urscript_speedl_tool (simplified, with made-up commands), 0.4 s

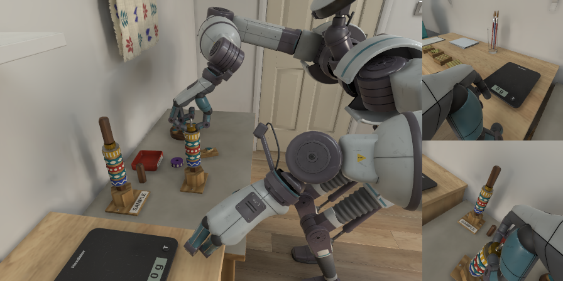R -73 389 737, 1 99 -11, -100 1 1, 11, tips 24 35 133, 26 79 135, 9 54 81. L -11 422 352, -35 87 35, 69 -1 72, 36, tips 23 -19 141, 23 -97 143, 8 -54 93. Camera 605, -1 50 86, 100 2 0

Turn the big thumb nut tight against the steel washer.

right: speedl(in_tool([0.001, -0.002, -0.001, -0.18, -0.01, 1.89]), a=5)
right: rq_move(255)
right: set_thumb([0.000, 0.000, 0.000])
right: set_index([0.000, 0.000, 0.000])
right: set_middle([0.000, 0.002, -0.004])
left: speedl(in_tool([-0.001, 0.000, 0.000, 0.00, 0.00, 0.00]), a=5)
left: rq_move(178)
left: set_thumb([0.000, 0.000, 0.000])
left: set_index([0.000, 0.000, 0.000])
left: set_middle([0.000, 0.000, 0.000])
